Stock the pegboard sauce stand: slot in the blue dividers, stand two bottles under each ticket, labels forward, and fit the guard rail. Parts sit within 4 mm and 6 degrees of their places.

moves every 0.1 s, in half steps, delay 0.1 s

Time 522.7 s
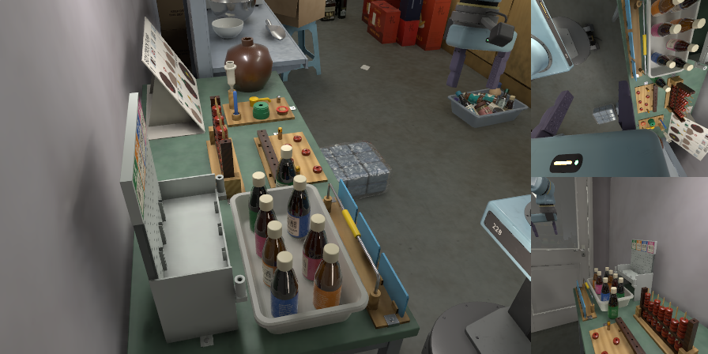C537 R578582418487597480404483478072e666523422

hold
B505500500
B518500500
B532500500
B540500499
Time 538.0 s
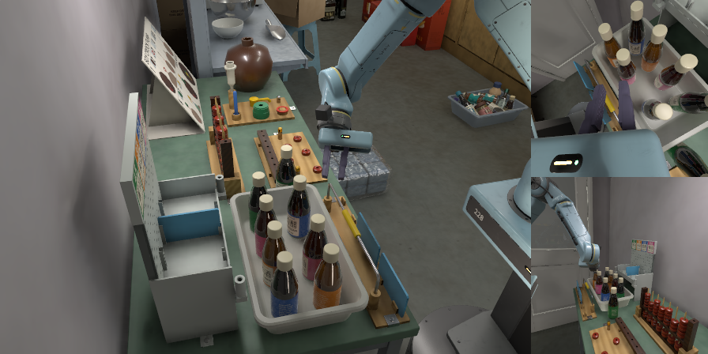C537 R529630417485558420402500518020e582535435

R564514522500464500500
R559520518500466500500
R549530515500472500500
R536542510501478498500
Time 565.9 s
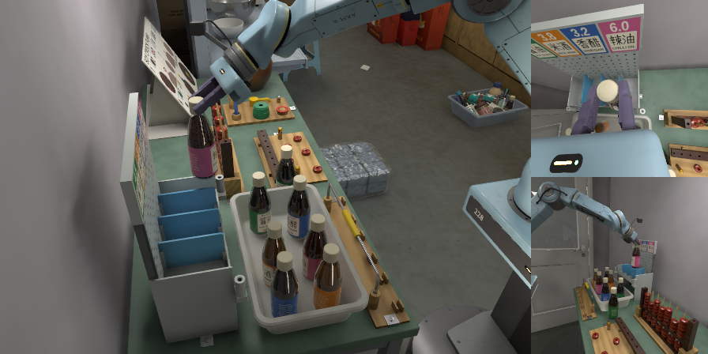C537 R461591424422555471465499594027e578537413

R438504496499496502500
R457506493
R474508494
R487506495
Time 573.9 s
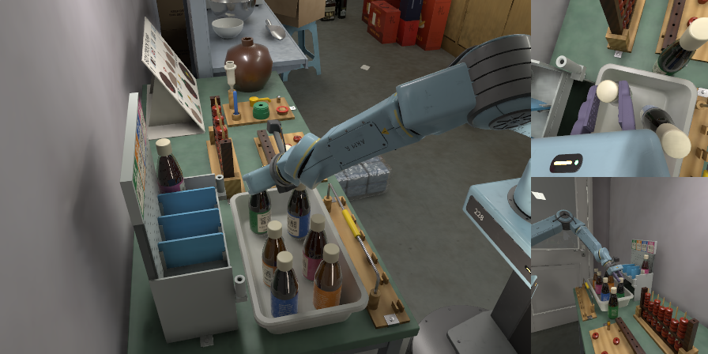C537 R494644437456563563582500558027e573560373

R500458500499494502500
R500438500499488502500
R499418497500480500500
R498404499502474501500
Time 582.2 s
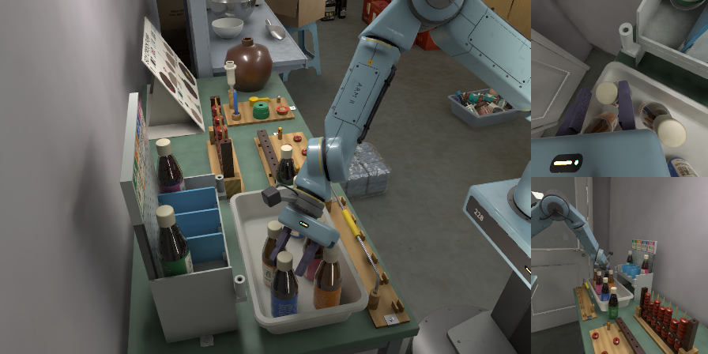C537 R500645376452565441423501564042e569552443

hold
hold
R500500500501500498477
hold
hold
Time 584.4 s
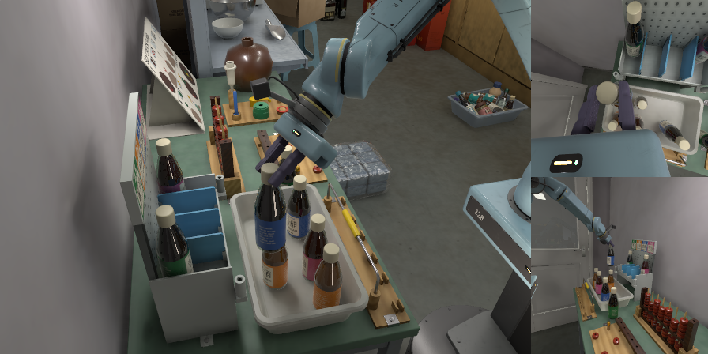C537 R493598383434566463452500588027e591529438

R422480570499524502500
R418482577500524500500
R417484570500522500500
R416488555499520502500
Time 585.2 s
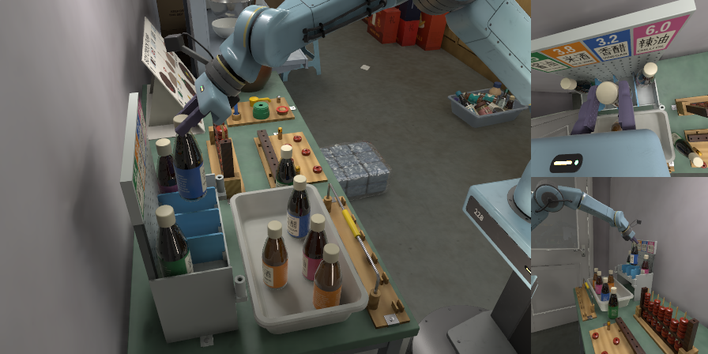C537 R458592408426566486481499598027e573545439

R474508494
R487506495
hold
hold
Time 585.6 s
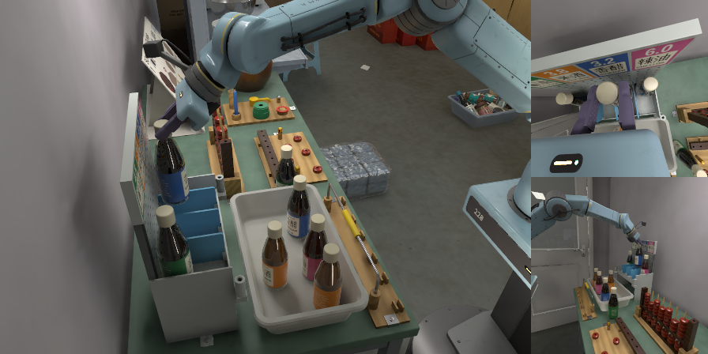C537 R451594407426566487482499598027e568552437

hold
hold
R498504499
R496512500
R491528499498502499500
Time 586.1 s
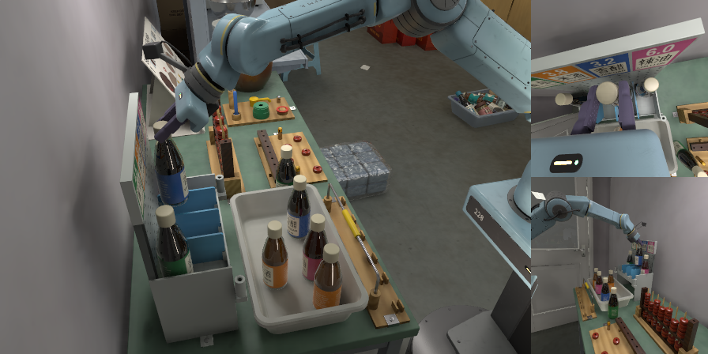C537 R451595407426566487482499598027e567552437

R491542499
R494554499
R498560499
R500556500
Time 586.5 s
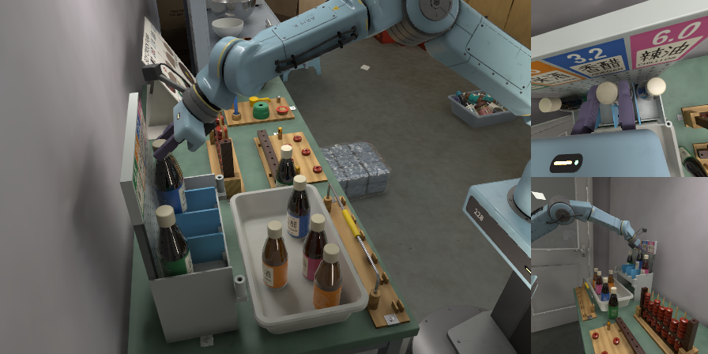C537 R449605407426566487483500598027e565556437

R500540500
R503522499
R502508501
R500502500
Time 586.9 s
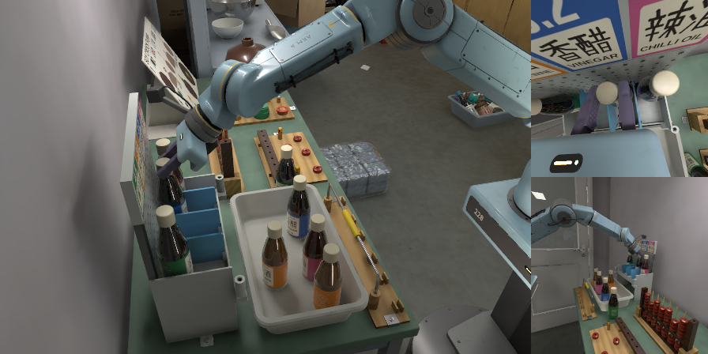C537 R449613407426566487482500598027e563558436

hold
hold
R500498500
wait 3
R500500500500500500515
hold
hold
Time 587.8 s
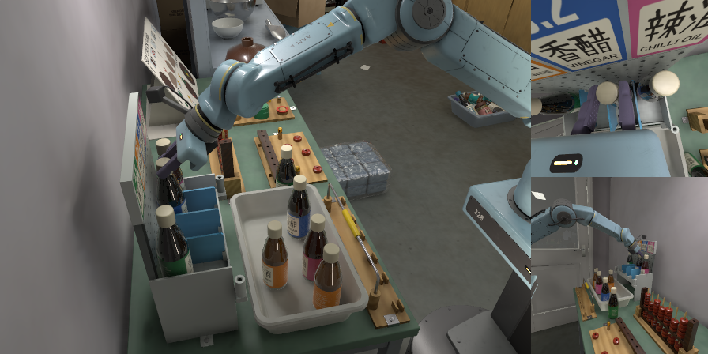C537 R449613407426566487482500598027e563558436

hold
hold
R502498501
R507494504
R517482507
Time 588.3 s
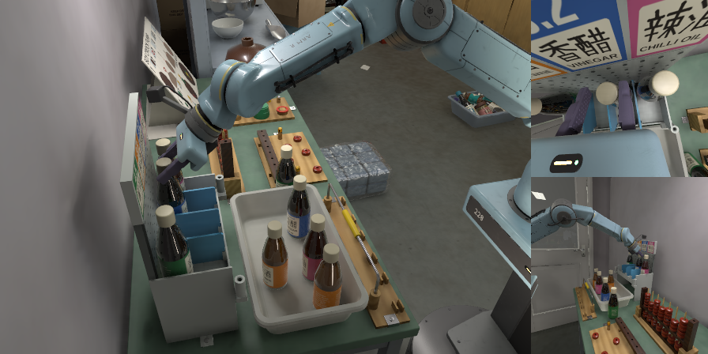C537 R449613407426566487482500598042e563558436

R525472508500498500500
R536464505500494500500
R544466500500490500500
R551470496500484500500
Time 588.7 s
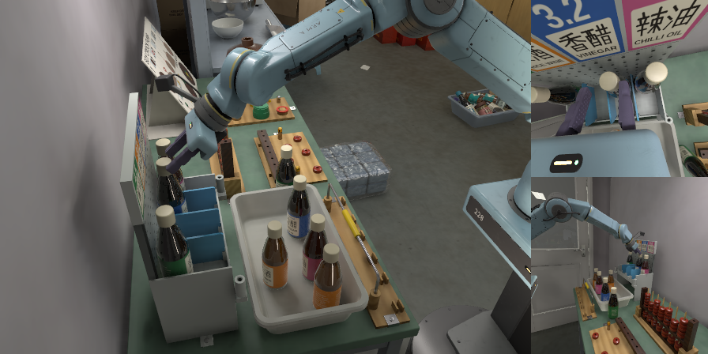C537 R454608409426566485481500598042e568552439

R555480489501476498500
R555492481499470497500
R555500477500466496500
R558504476502464497500
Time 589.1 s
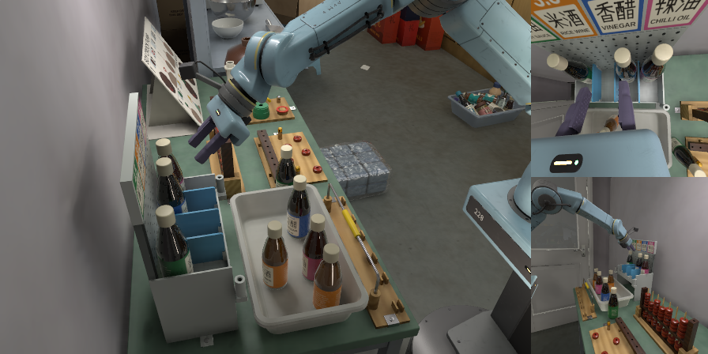C537 R466603406430566473464500593042e575547450

R558502476501462498500
R558504476499462497500
R557506478501462498500
R555512477501464498500
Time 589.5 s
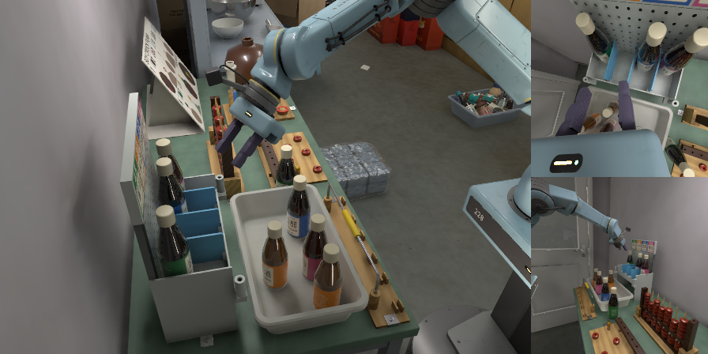C537 R479603401441568456440500580042e579551463

R554518479501464498500
R552526479501464498500
R551532481501464498500
R548536482502464497500
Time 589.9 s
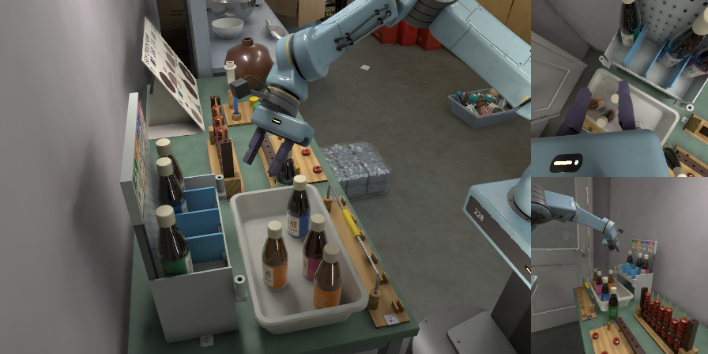C537 R491607396456569443421500561042e579560474

R548538482502462497500
R548536482501462498500
R550536483501464498500e486566524
R551536484503464499500e485562517
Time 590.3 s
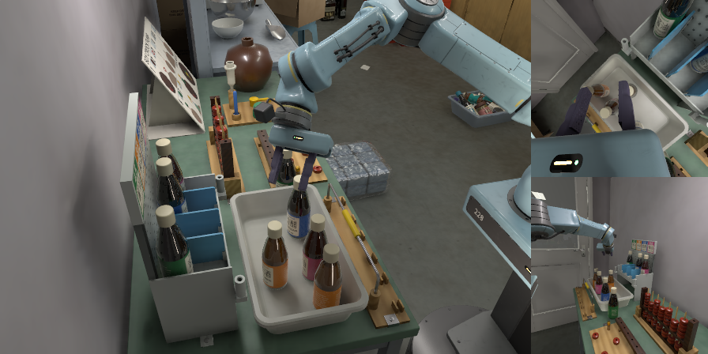C537 R502615392474570434407500537042e577572480

R547536484503466499500e486550508
R548538482503464499500
R544538484501468498500
R539542486501472498500
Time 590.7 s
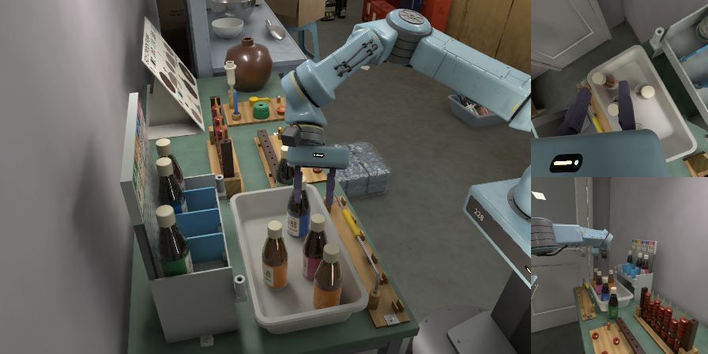C537 R511622389491571431401500514042e573584482

R530542485501478498500
R518540485502488501500
R512534488502494501500
R506522494
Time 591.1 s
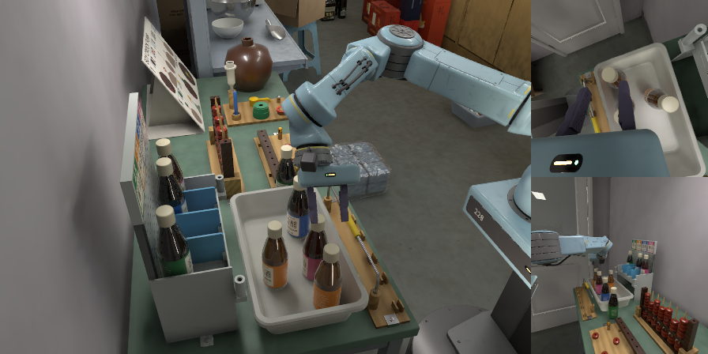C537 R519632385505572431400501494042e571592482

R502514497
hold
R500502500
hold
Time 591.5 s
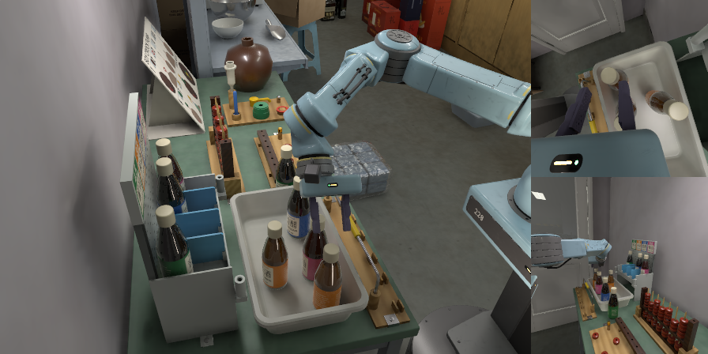C537 R520635384505572431400500493042e570593482

hold
R500506496
R501516491
R503526483
R505532480503498499500
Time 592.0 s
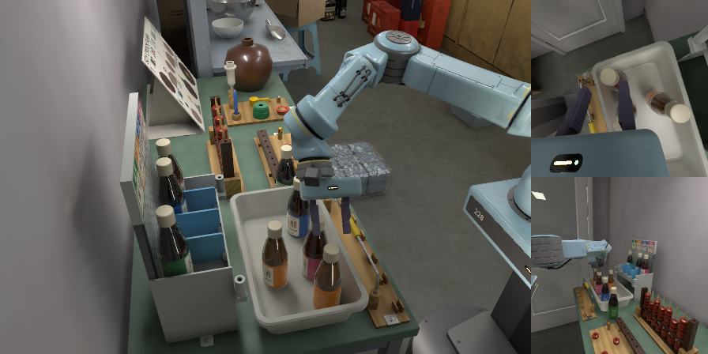C537 R520637383505572431400501493042e570594481

R506532478
R503528479502500501500
R502518485
R503510490
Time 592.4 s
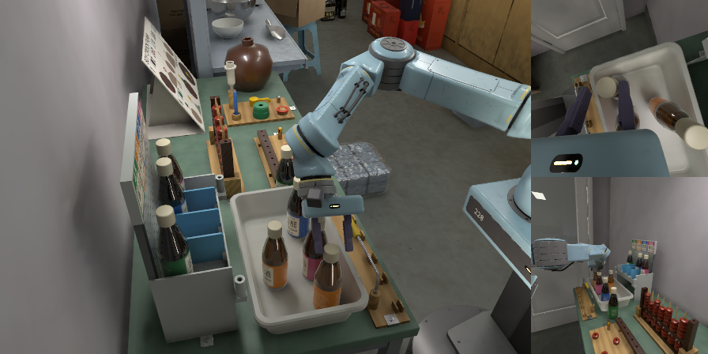C537 R521644379506573432400501492042e567597478

R502504497
hold
hold
R500500500500500500477
hold
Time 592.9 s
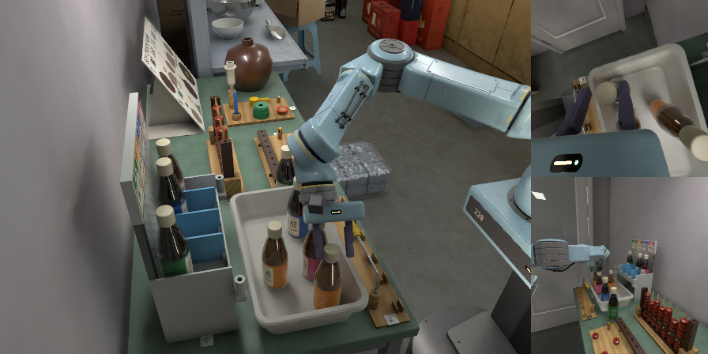C537 R522645377506573432400501492042e566597478

hold
hold
hold
hold
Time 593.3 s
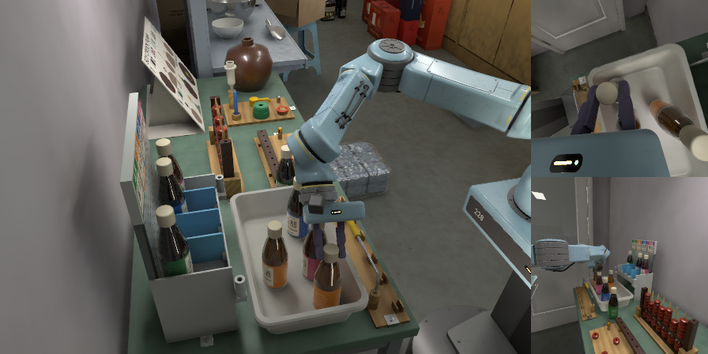C537 R522645377506573432400500492027e566597478

R500496500
R500488500
R500472500500504500500
R499456502500510500500
R497442501500518500500
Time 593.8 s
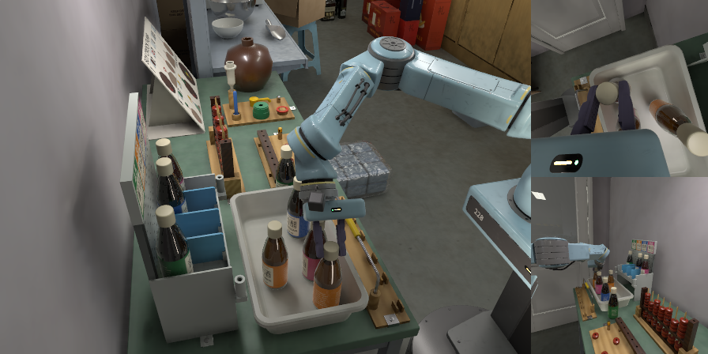C537 R521643377505574432400500494027e567595478

R497432501500524500500
R497426501500530500500
R496426502499534502500e534418501
R495428501499534502500e536414494
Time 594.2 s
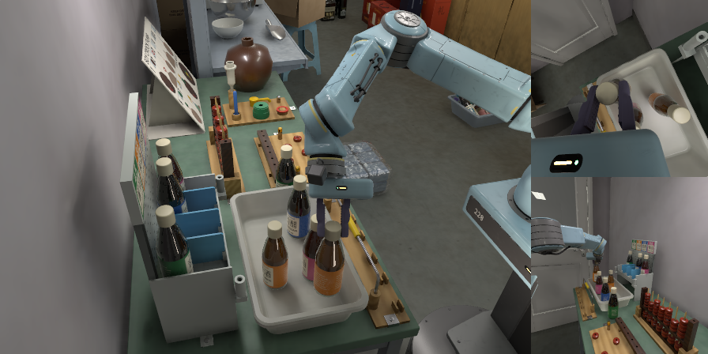C537 R521629378493574433401500511027e571580478

R496430502500534500500
R496430502500536500500
R495428504499536502500
R490434506499534502500
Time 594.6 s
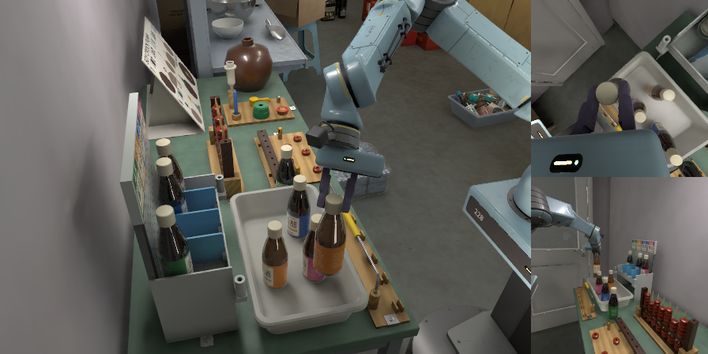C537 R520613378474573437407500538027e581559475

R482440508500536500500
R471452510500536500500
R458462512499536502500
R446474517499536502500
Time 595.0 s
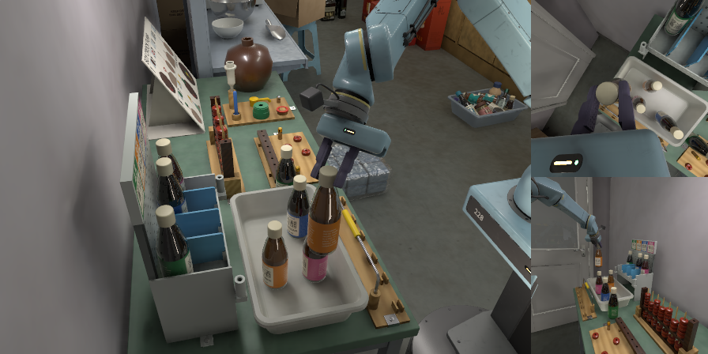C537 R516600380458573446421499561027e591541465

R438482519500534500500
R432486520500534500500
R430488524500536500500
R431488522499536502500
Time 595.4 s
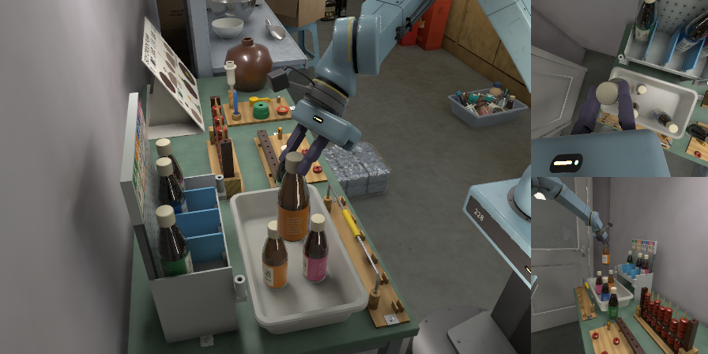C537 R504596383446573458438499578027e592533453

R431486522501536503500
R431488522500536500500
R432488520500536500500
R431490522500536500500
